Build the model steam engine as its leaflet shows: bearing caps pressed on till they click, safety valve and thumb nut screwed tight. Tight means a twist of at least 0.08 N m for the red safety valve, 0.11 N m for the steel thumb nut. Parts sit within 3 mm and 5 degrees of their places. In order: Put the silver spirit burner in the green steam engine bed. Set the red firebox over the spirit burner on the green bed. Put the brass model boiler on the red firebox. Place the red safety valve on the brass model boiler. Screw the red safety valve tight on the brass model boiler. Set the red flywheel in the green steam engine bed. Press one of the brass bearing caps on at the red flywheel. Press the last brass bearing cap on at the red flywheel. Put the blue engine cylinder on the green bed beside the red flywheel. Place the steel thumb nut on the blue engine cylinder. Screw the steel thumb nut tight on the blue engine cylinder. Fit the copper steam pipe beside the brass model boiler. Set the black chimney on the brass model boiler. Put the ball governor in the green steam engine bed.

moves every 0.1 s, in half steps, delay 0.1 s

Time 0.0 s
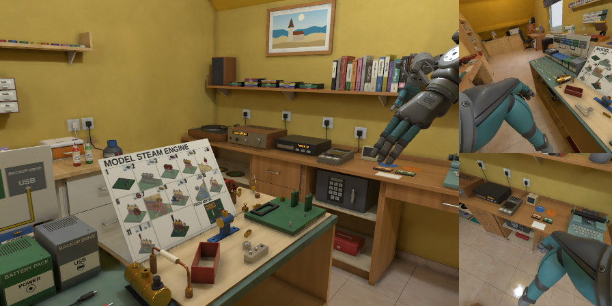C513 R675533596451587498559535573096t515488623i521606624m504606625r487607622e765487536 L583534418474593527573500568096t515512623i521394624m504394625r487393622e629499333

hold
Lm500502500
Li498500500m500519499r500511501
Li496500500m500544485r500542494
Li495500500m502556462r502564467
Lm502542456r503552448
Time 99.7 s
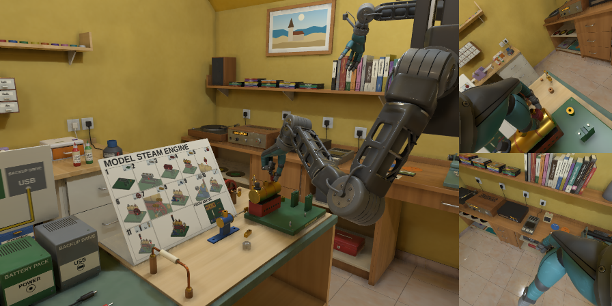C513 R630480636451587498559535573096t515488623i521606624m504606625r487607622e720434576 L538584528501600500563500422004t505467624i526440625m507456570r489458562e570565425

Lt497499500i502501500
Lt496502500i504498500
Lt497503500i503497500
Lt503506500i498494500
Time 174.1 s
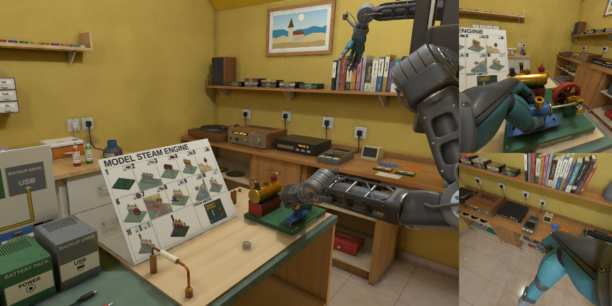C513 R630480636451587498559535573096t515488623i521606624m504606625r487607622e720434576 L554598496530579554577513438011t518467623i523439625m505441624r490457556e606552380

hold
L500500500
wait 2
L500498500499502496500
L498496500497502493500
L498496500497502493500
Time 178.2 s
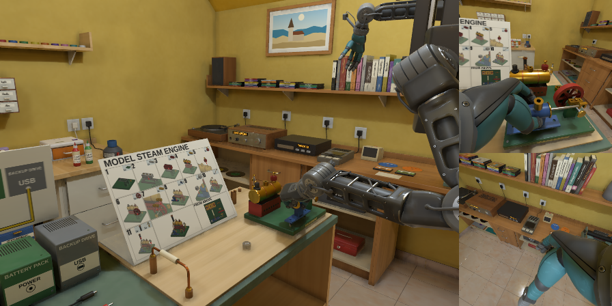C513 R630480636451587498559535573096t515488623i521606624m504606625r487607622e720434576 L554597496533580550582502442011t515467623i523440625m505441625r490457556e609554383

hold
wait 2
L500498500498500500500
hold
hold
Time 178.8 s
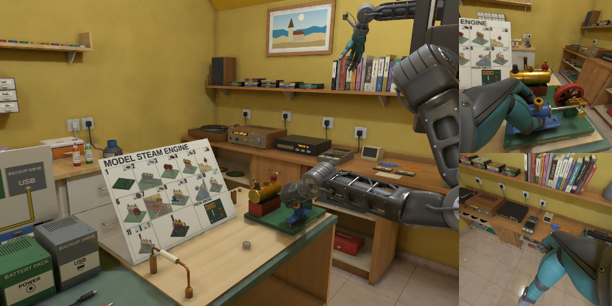C513 R630480636451587498559535573096t515488623i521606624m504606625r487607622e720434576 L554597496533580550582502442011t515467623i523440625m505441625r490457556e609555383

Lt503475490i498516493
hold
hold
hold
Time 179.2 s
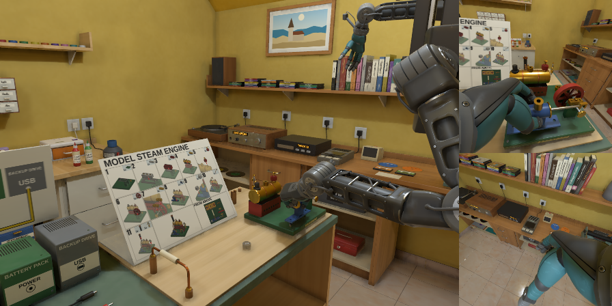C513 R630480636451587498559535573096t515488623i521606624m504606625r487607622e720434576 L554597496533580550582502442011t515467623i524440624m505441625r490457556e609555383

L500500500
hold
L500502500
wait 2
L500500500
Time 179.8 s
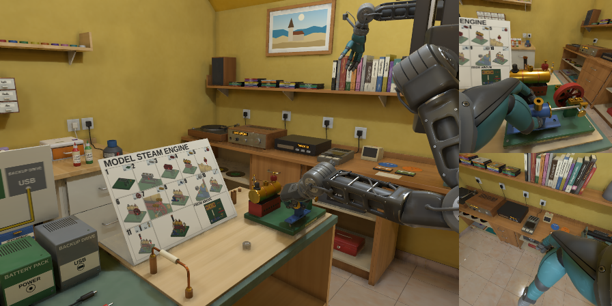C513 R630480636451587498559535573096t515488623i521606624m504606625r487607622e720434576 L554598496533580550582502442011t515467623i524440624m505441625r490457556e609555383

L500502500
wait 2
L500500500t504475490i497516493m500509496
L500502500
hold
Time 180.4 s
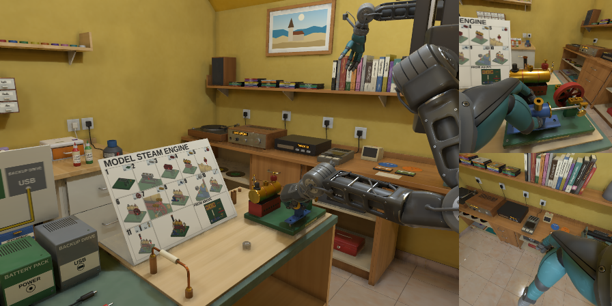C513 R630480636451587498559535573096t515488623i521606624m504606625r487607622e720434576 L554598496533580550582502442011t515467623i524440624m506441625r490457556e609555384

hold
L500502500
hold
hold
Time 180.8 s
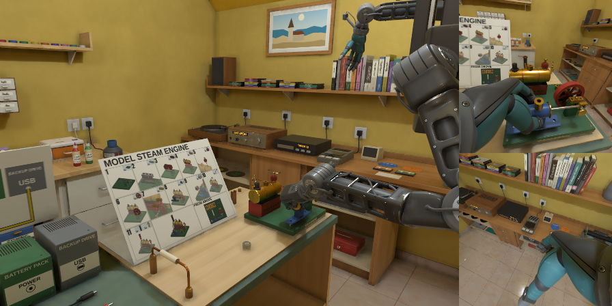C513 R630480636451587498559535573096t515488623i521606624m504606625r487607622e720434576 L554599496533580550582502442011t515467623i524440624m506441624r490457556e610555384

L500500500
L500502500
hold
L500502500
L500504500
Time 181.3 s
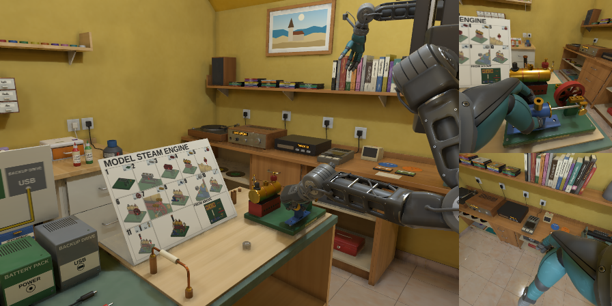C513 R630480636451587498559535573096t515488623i521606624m504606625r487607622e720434576 L554599496533580550582502442011t515467623i524440624m506441624r490457556e609555384

L500504500
L502498500
hold
hold
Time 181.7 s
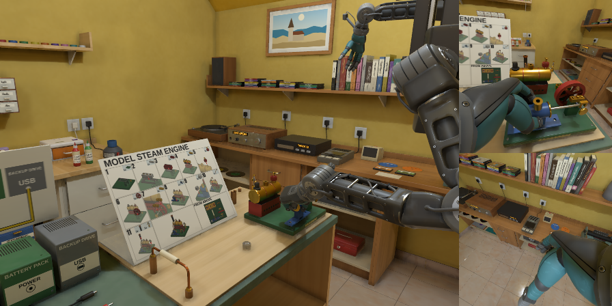C513 R630480636451587498559535573096t515488623i521606624m504606625r487607622e720434576 L554599496533580550582502442011t515467623i523440624m506440624r490457556e609555383

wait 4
L500502502498500500500t505475490
L500504502496500499500
L500506502
L502508502
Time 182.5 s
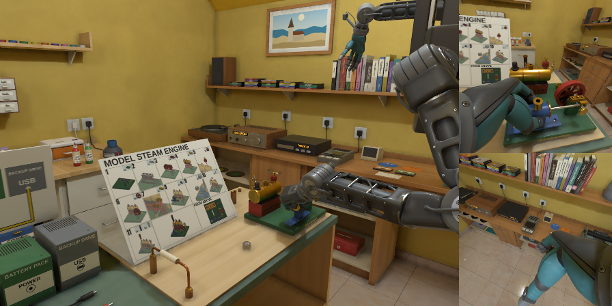C513 R630480636451587498559535573096t515488623i521606624m504606625r487607622e720434576 L554599496533581548582501442011t515467623i523441624m506441624r490457556e609555384

L502510502
L500508500
L500506500
L500506500
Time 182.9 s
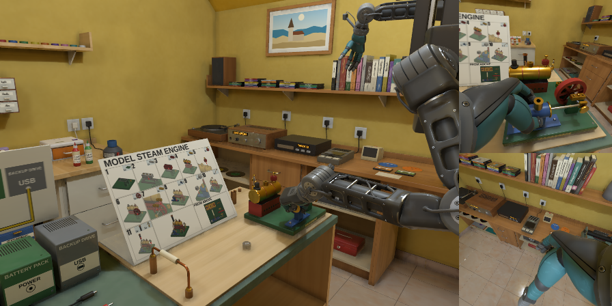C513 R630480636451587498559535573096t515488623i521606624m504606625r487607622e720434576 L554601496534581548582501442011t516467623i523441624m506441624r490457556e609555384

L500506500
L500506500
L500504500
L500504500
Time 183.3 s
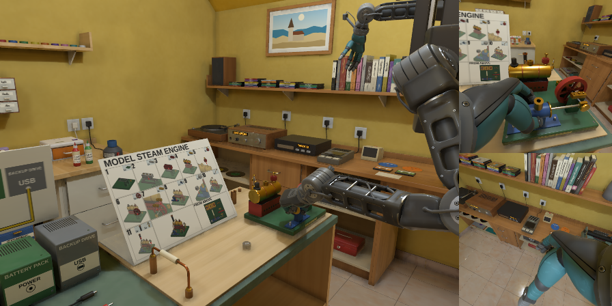C513 R630480636451587498559535573096t515488623i521606624m504606625r487607622e720434576 L554603496533581548582501442011t516467623i523441624m506441624r490457556e609555384

hold
hold
L500500500
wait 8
Lt501486495i498509496m500505498
Lt500499500i500501500m500501500
Lt500502500i500498500m500498500
Lt500504500i500496500m500496500
Lt500509500i500490500m500490500r500501502
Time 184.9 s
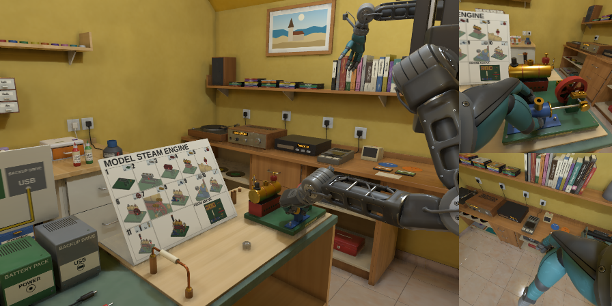C513 R630480636451587498559535573096t515488623i521606624m504606625r487607622e720434576 L554603496534581548582501442016t516470624i523438624m506438625r490457556e609556384

Lt500514500i500485500m500486500r500501505
Lt500510501i500489501r500503506
Lt499505501r500502506
Lr500501505
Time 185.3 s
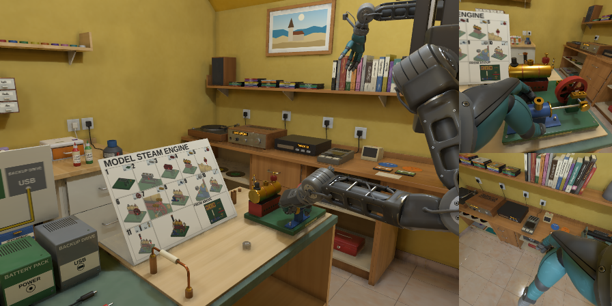C513 R630480636451587498559535573096t515488623i521606624m504606625r487607622e720434576 L554603496533581548582501442042t516482624i523425625m506425625r490460562e609556384

Lm500500501r500500504
hold
hold
L500480500
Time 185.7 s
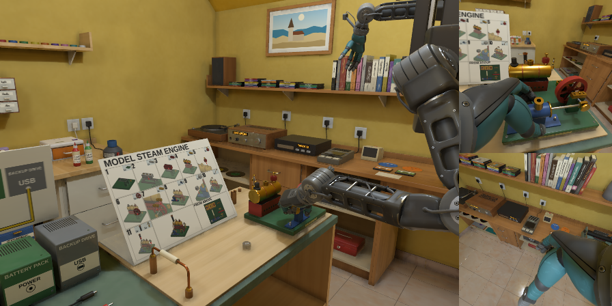C513 R630480636451587498559535573096t515488623i521606624m504606625r487607622e720434576 L554603496533581548582501442042t515481625i523425625m506425626r490460566e609556384

L500460500
L500442500
L500434500
L500434500
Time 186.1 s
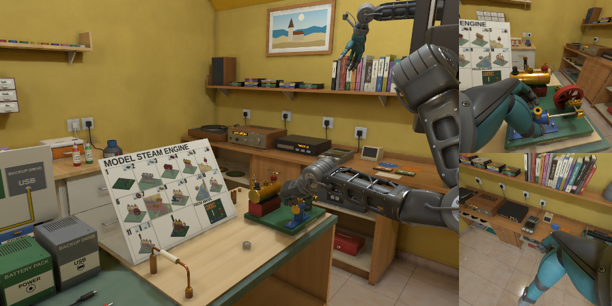C513 R630480636451587498559535573096t515488623i521606624m504606625r487607622e720434576 L554592496533581548582501442042t515481625i523425625m506425626r490460566e609555383

L500446500
L500468500
hold
hold
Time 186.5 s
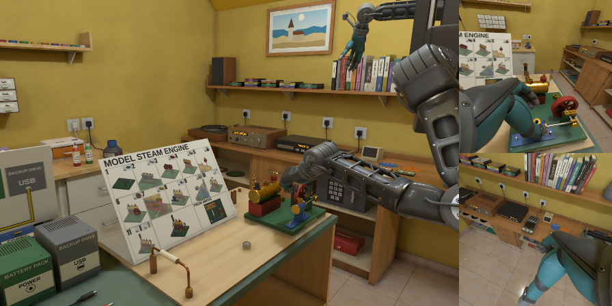C513 R630480636451587498559535573096t515488623i521606624m504606625r487607622e720434576 L554584496533581548582501442042t515481625i523425625m506425626r490460566e607554383

L500500500
hold
Lt500504500i500495501m500504498
Lt500513501i497485502m499518487
Lt500523500i495476500m499530467
Lt500526498i493476497m500525458
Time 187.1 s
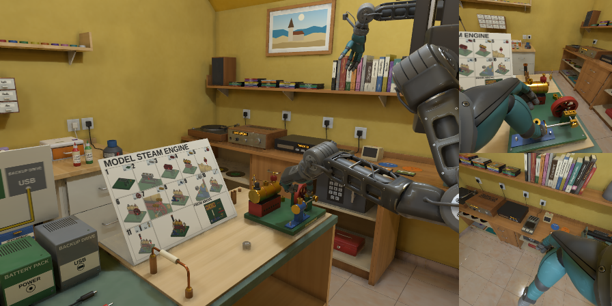C513 R630480636451587498559535573096t515488623i521606624m504606625r487607622e720434576 L554584496534581548582501442048t515489625i522415627m505437618r490460566e607554383

Lt500519497i494484496m501513464
Lm501503485
Lm501502493
Lm500500496
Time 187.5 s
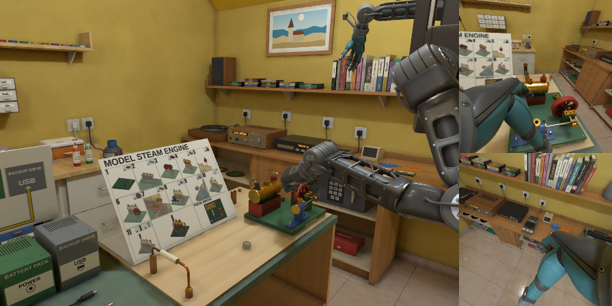C513 R630480636451587498559535573096t515488623i521606624m504606625r487607622e720434576 L554584496534581548582501442071t515511623i515395623m506456578r490460566e607554383

hold
L495502497498498502500t500486502i500515502
L477506483491498506500t500482502i500519502
L456510468483498511500
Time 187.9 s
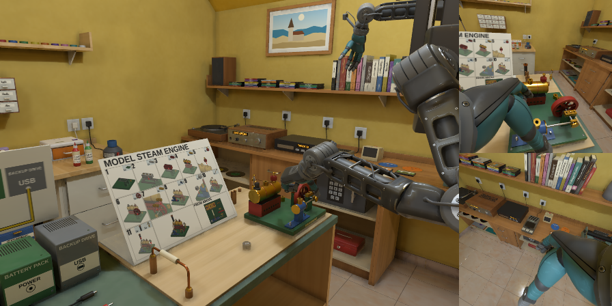C513 R630480636451587498559535573096t515488623i521606624m504606625r487607622e720434576 L553584495532582547582501443061t515506624i515402625m506456574r490460566e607554383

L436514454479498514500t500489500i500512500
L428516446476498515500t500489500i500512500
L422518441474498517500t500498500i500502500
L422520441472498519500t501490499i501509499m500500499r500500499
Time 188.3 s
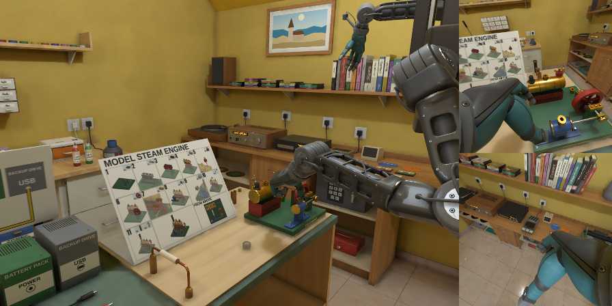C513 R630480636451587498559535573096t515488623i521606624m504606625r487607622e720434576 L539588485523591534583500444036t515489625i515420625m506456574r490460566e599551380

L422522441472496519500t500498500i500503500m501500500r500500501
L422522443472496519500t500497500
L420520442472496519500t500498500i500502500m500500501r500500501
L424522445474498517500t501486498i501514498m500500498r500499498
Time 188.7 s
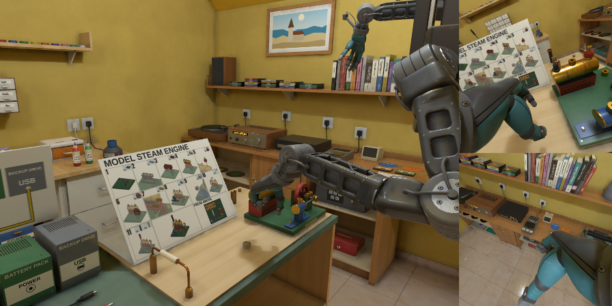C513 R630480636451587498559535573096t515488623i521606624m504606625r487607622e720434576 L522593472509598515584500446031t515486625i515424625m507456574r490460566e592549379

L440530453479498514500t500499500i500502500m499500500r500500499
L458536467483498511500t500501500i500496500
L479536483i499492501r500500501
L493528494m500500501r500500501
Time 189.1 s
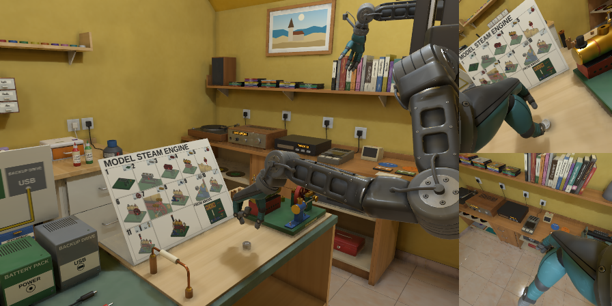C513 R630480636451587498559535573096t515488623i521606624m504606625r487607622e720434576 L510600463500600501585501447026t515482624i516426625m506456574r490460565e588549380

L500516500
hold
hold
hold
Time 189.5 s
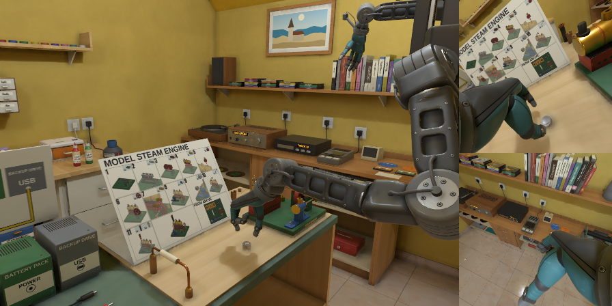C513 R630480636451587498559535573096t515488623i521606624m504606625r487607622e720434576 L509602463500600501585501447028t515483624i515424625m506456574r490460566e589549380

hold
L500516500
L500530500
L502538502498502500500
L502538502
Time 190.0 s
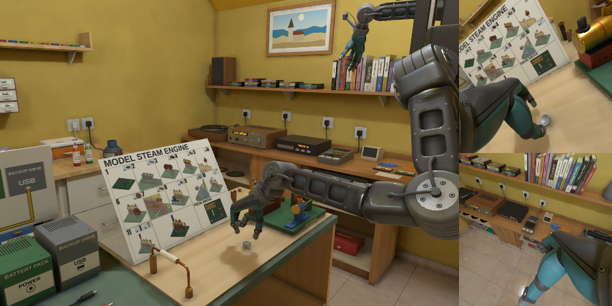C513 R630480636451587498559535573096t515488623i521606624m504606625r487607622e720434576 L509606463500600501585501447028t515483624i515424625m506456574r490460566e589550381

L500532500500500500500
L502526500
L500514500
hold
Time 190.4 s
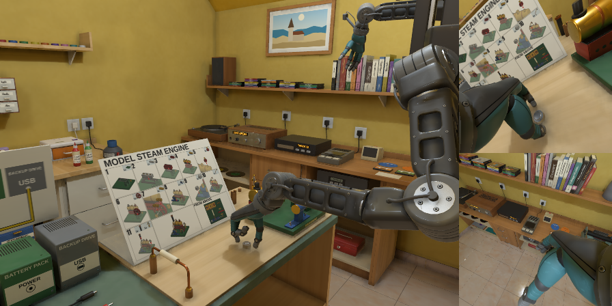C513 R630480636451587498559535573096t515488623i521606624m504606625r487607622e720434576 L510613463500600501585500447028t515483624i515424625m506456574r490460566e590552383

hold
hold
Lt500494500i500505500
hold
Li500505500
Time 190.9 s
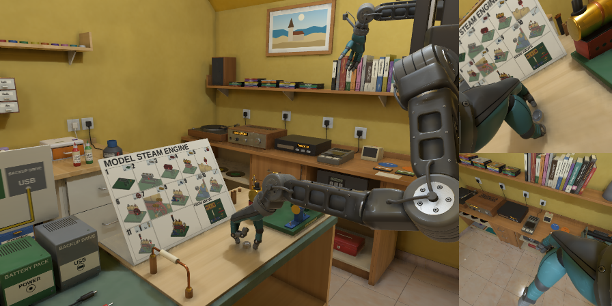C513 R630480636451587498559535573096t515488623i521606624m504606625r487607622e720434576 L509613463500600501585500447022t515479624i515427625m506456574r490460566e590552383

Lt500496500i500505500
Lt500496500i500505500
Li500505500
Lt500496500i500505500
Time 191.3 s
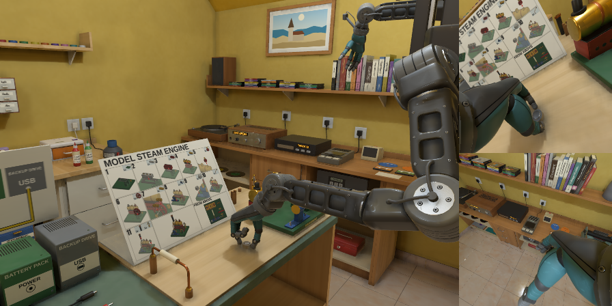C513 R630480636451587498559535573096t515488623i521606624m504606625r487607622e720434576 L509613463500600501585500447015t515474624i515432626m506456574r490460566e590552383

Lt500496500i500505500
Lt500496500i500505500
Lt500499500i500502500
Lt500493498i501507498m500500499r500500499
Lt501487496i502513495m500500497r500500497
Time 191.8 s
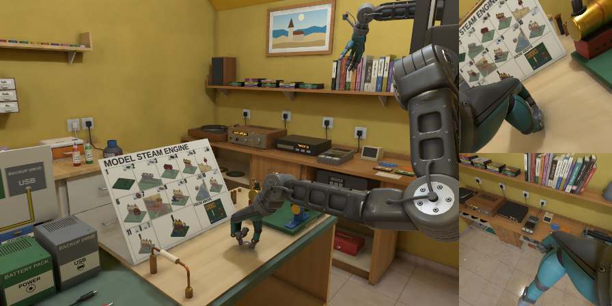C513 R630480636451587498559535573096t515488623i521606624m504606625r487607622e720434576 L509613463500600501585500447012t515473625i515435626m506456574r490460566e590552383

Lt501483495i502517494
Lm500500497r500500497
Lt502483495m500500497r500500497
Lm500500497
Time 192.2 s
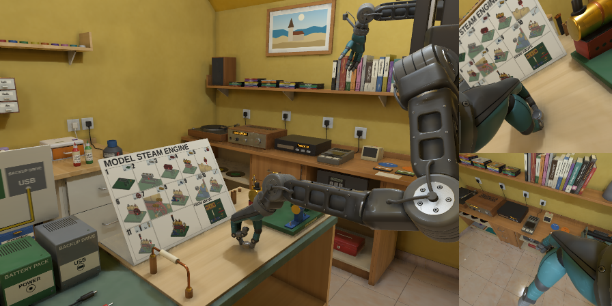C513 R630480636451587498559535573096t515488623i521606624m504606625r487607622e720434576 L509613463500600501585500447010t514471624i515437625m506456571r490460563e590552383

Lm500500497r500500497
hold
Lm500500497r500499497
L500488500
L502466500
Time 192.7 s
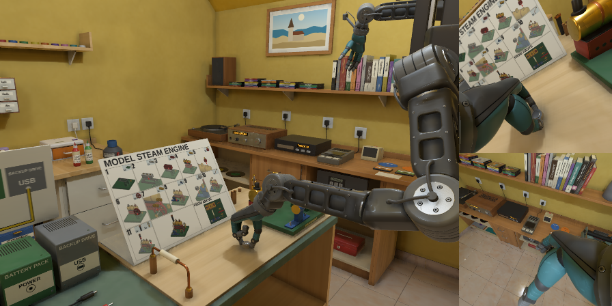C513 R630480636451587498559535573096t515488623i521606624m504606625r487607622e720434576 L509613463500600501585500447009t515471624i515437625m506456567r490459558e590552382

L516452510m500500497r500499498
L541454527
L564466544
L575472551t503483495m500499499r500499499
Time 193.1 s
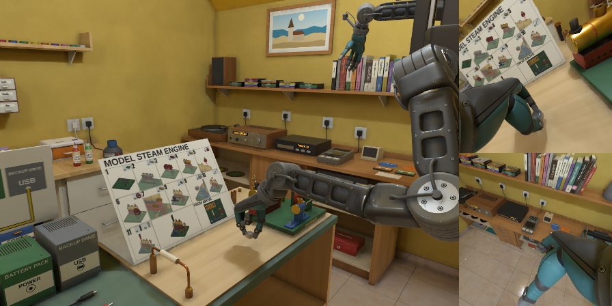C513 R630480636451587498559535573096t515488623i521606624m504606625r487607622e720434576 L515604467500600501584501446009t515471624i515437625m506456564r490458556e593552382

L577474553
L579474553
L576476555
L577476553498500500500
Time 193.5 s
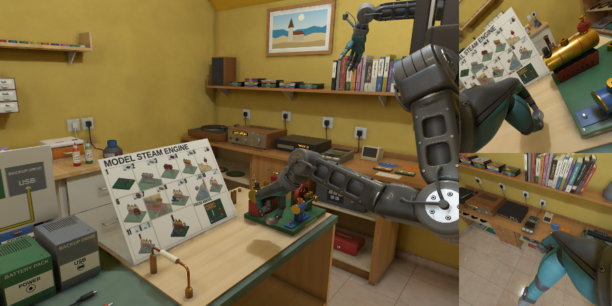C513 R630480636451587498559535573096t515488623i521606624m504606625r487607622e720434576 L532598477500600501585501447010t515471624i515437625m506455563r490457556e599557386

L568488547e517520524
L554508536
L532524521
L514530509
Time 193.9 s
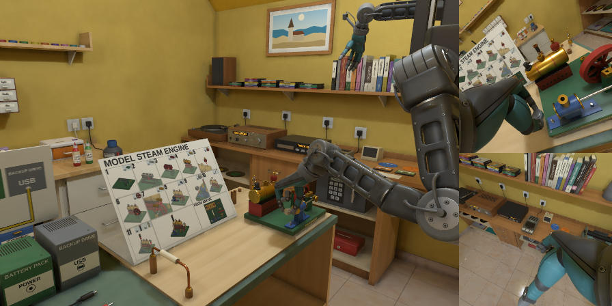C513 R630480636451587498559535573096t515488623i521606624m504606625r487607622e720434576 L545598486500600500585500447010t515471624i515437625m506455563r490457556e604560390

L504524503
hold
hold
hold
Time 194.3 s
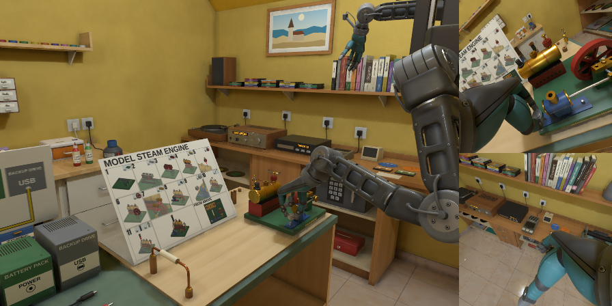C513 R630480636451587498559535573096t515488623i521606624m504606625r487607622e720434576 L546601487500600500585500447010t515471624i515437625m506455563r490457556e604560391

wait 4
L500502500
L498508502502500498500
L498510502503500496500
L498508500
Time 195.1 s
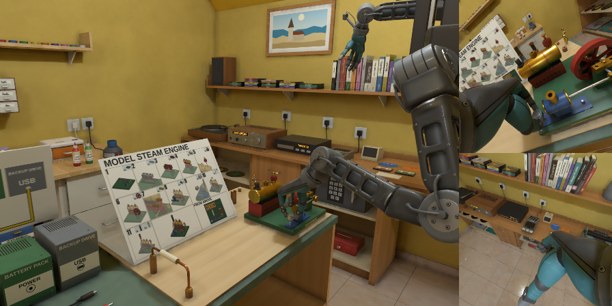C513 R630480636451587498559535573096t515488623i521606624m504606625r487607622e720434576 L546602487501600501585500447010t515471624i515437625m506455563r490457556e604560391

L500506500
hold
L500504500
hold
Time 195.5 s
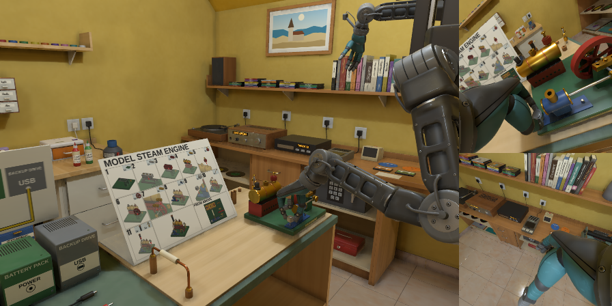C513 R630480636451587498559535573096t515488623i521606624m504606625r487607622e720434576 L546604487501600501585499447010t515471624i515437625m506455563r490457556e604560391

L500504500
hold
L500504500
L500506500
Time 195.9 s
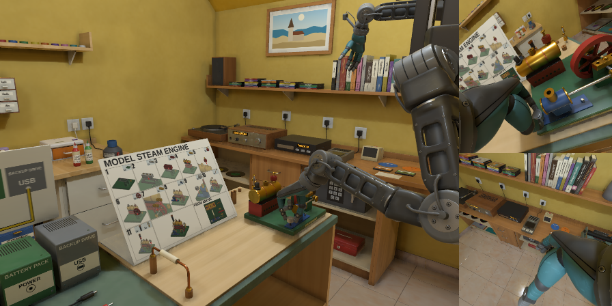C513 R630480636451587498559535573096t515488623i521606624m504606625r487607622e720434576 L546604487501600501585499447010t515471624i515437625m506455563r490457556e605560391

L500510500
L500512500
L500510500
hold
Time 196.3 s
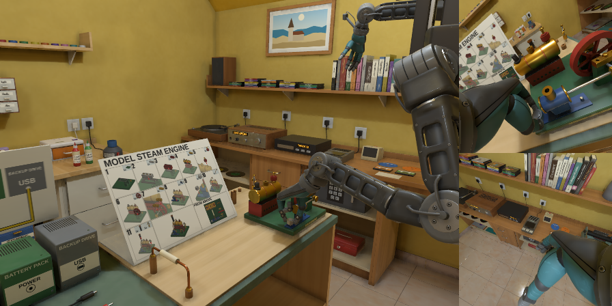C513 R630480636451587498559535573096t515488623i521606624m504606625r487607622e720434576 L546606487501600501585499447010t515471624i515437625m506455563r490457556e605560391

L500504500
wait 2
Lt500494498i501505498m500500501r500500501
Lt500504500i500496500m500500502r500501502
Lt500505500i500495500m500500503r500501503
Lm500500503
Lt500502500r500500502
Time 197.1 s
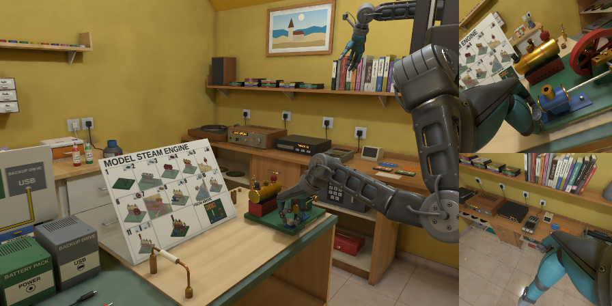C513 R630480636451587498559535573096t515488623i521606624m504606625r487607622e720434576 L546607487501600501585499447015t515475624i515434625m506455565r490458558e605560391

Lm500500502
Lt500499500i500502500r500500502
Lt500494499i500506499m500500502
Lt501487498i501513498
Lt501484497i502515497
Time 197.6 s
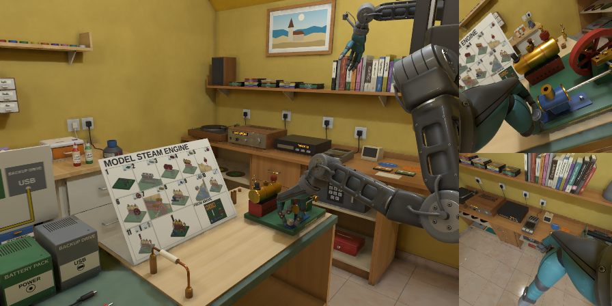C513 R630480636451587498559535573096t515488623i521606624m504606625r487607622e720434576 L546607487501600501585499447011t515472624i515436624m506455568r490458561e605560391

Lt498486497i502514496
Li503514496m500500501
Lt497486497r500500501
Lt498485497i504514496
